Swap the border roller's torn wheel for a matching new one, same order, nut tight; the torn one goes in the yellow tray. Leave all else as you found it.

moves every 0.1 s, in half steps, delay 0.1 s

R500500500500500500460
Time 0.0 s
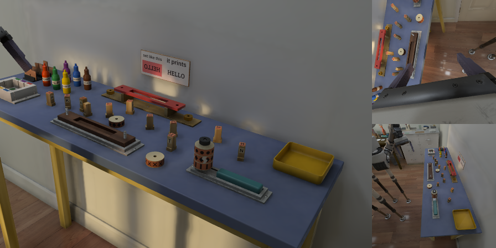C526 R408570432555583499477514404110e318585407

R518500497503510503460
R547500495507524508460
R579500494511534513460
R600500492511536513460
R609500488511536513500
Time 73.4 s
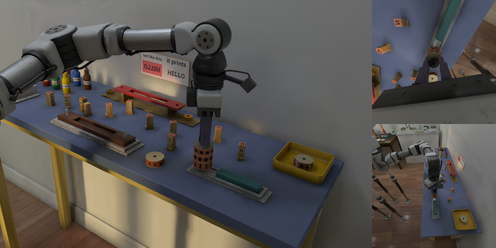C526 R513599429500600500491500400024e430557458

R501502502502610499500
R501502504502610499500
R501502504501608497500e499508503
R501502504501608497500e496488500
R501502502501610497500
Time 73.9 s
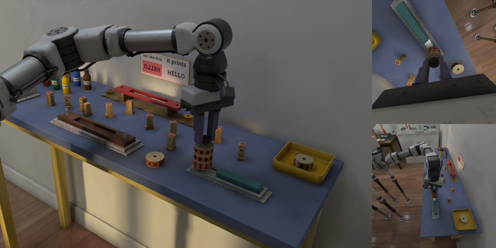C526 R513599429499600499412499453024e430558458

R503502501501610497500
R503502501501610497500
R503502501501608497500e497488499
R503502501501608497500e493480498
R502502499501608497500
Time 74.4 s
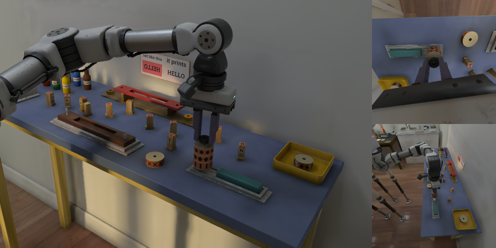C526 R513599429499600500412499547024e431557458

R502502499501610497500
R502502499500610496500
R502502499499610496500
R502502499499602498512
R502502499499566498500
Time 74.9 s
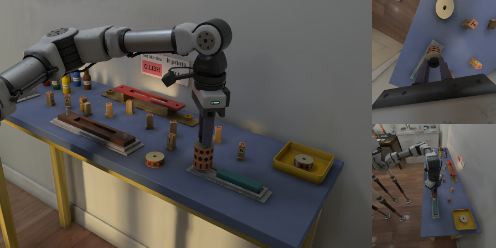C526 R513599429500600500491500600024e431559458

hold
hold
hold
hold
R500500500500500500500
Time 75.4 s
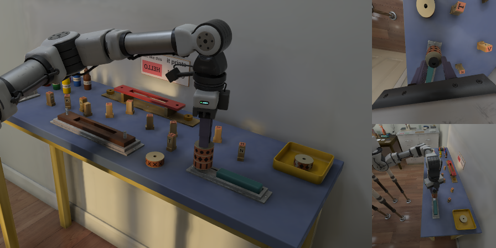C526 R514600429500600500520500598036e431560458

hold
hold
hold
R500498500500454500500
R500500500498408501500
R498500501498388501500
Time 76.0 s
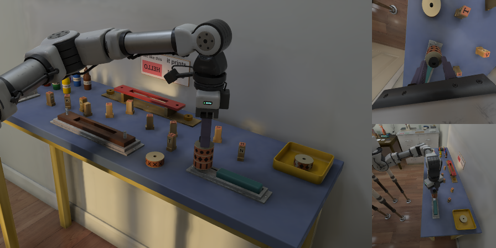C526 R514600429500600500499500600036e431560458

R498500501498386501500
R499500498500386500500
R499500498500386500500
R500500500498386501500
R501500502498386501500
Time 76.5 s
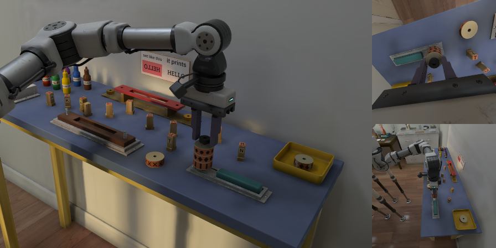C526 R513600429500600500414500550036e430555458

R500500500498386501500
R500500500500386500500
R500500500498386501500
R500500500498388501500
R500500500500388500500
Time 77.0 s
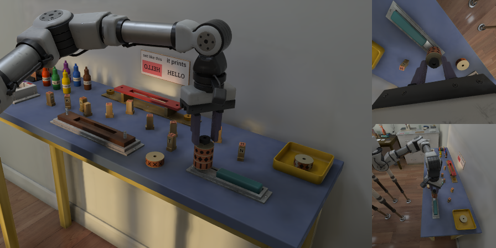C526 R513600429500600500412500452036e428548456

R500500500500386500500
R500500500500386500500e496484495
R500498500497386499500e499506503
R500500500497386499500
R500500500498386501500e500500500
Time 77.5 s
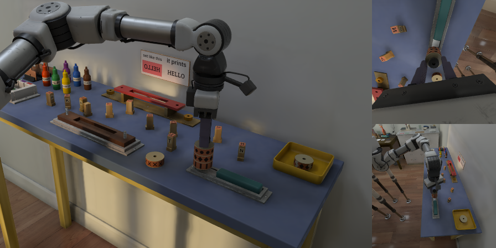C526 R513600429500600500496500400036e428544455

R500500500501386502500e503506501
R500500500500386500500
R500500500500386500500e499494498
R500498500498386501500e500500500
R500502500498386501500e500498500
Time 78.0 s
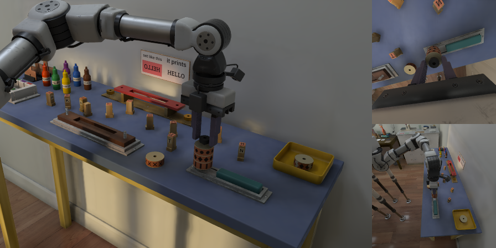C526 R513599429500600500583500445036e427543455

R501500502498386501500e501506502
R500500500500388500500e501504502
R500500500500388500500
R500500500500386500500
R500500500498392501500
